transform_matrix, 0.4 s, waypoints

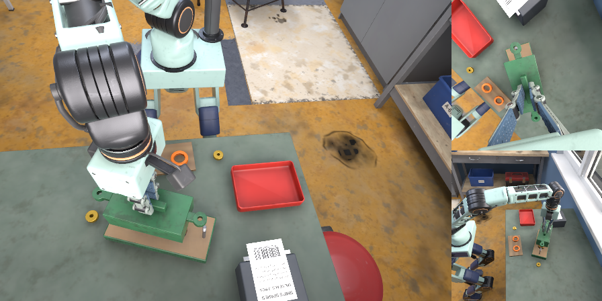R 589 -55 183, 0 0 -100, 93 -36 0, 13. Base. Camera 798 14 660, -53 15 -84, 13 99 9
matrix: 0.356 0.934 0.003 0.589 0.934 -0.356 0.003 -0.055 0.004 0.002 -1.000 0.183; gripper: 0.013
base: 0.000 0.000 0.000

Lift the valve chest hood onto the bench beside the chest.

matrix: 0.506 0.863 0.000 0.603 0.863 -0.506 -0.002 -0.143 -0.001 0.001 -1.000 0.188; gripper: 0.000
